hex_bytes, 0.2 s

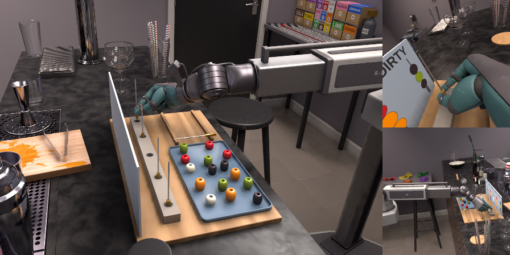R -129 404 854, -78 58 -24, -26 5 96, 0, tips 15 39 122, 17 57 121, 7 33 70, -8 29 64, -17 31 57. Base. Camera 471, 2 47 88, 100 -4 0

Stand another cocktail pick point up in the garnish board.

800800800800800800FFF8007E080D7FF82180D8008018277F77FE8128057FF817800800800
